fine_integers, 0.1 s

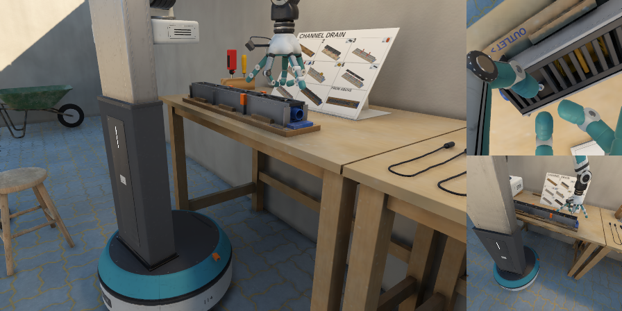R 159 -511 980, 0 0 -100, 99 -10 0, 27, tips 0 -22 133, 112 -37 130, 13 17 132, -13 17 133, -113 -37 129. Base. Camera -600 -1103 1100, 64 69 -34, 73 -69 -1
15938,-51134,98005,-23334,-21027,56,2703,0,-2182,13275,11245,-3661,12950,1278,1710,13244,-1260,1727,13299,-11252,-3689,12914,0,0,0

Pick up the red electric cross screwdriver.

15634,-50316,98716,-23903,-20366,33,2745,0,-2135,13276,11191,-3624,13000,1290,1718,13239,-1302,1744,13320,-11189,-3607,12977,-21,27,0
